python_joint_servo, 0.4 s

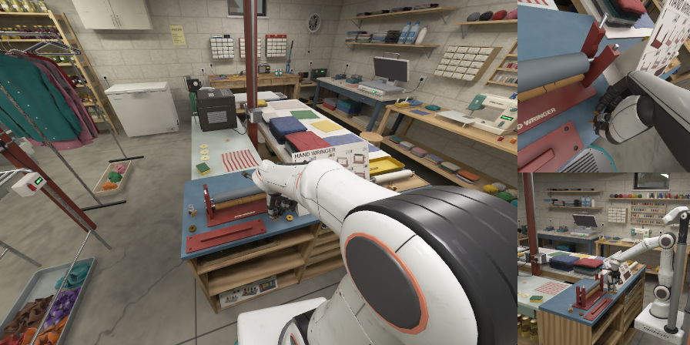R joints -7 -5 129 -47 53 66, 496 -9 62, -11 13 -99, 62 -77 -17, 22, tips 21 46 176, 34 88 178, 8 89 177, -14 60 80, -31 60 73. Torso joints 457. Base. Camera 26 143 676, 78 -13 -62, -16 -99 0
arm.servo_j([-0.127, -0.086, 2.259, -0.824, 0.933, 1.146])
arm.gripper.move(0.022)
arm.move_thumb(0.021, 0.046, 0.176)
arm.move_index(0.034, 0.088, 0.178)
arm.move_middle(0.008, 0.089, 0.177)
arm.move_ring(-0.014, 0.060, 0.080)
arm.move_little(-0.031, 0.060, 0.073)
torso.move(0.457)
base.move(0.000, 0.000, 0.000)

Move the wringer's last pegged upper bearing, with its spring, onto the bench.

arm.servo_j([-0.127, -0.082, 2.255, -0.824, 0.933, 1.146])
arm.gripper.move(0.009)
arm.move_thumb(0.022, 0.053, 0.175)
arm.move_index(0.032, 0.080, 0.176)
arm.move_middle(0.008, 0.086, 0.176)
arm.move_ring(-0.014, 0.061, 0.079)
arm.move_little(-0.030, 0.059, 0.073)
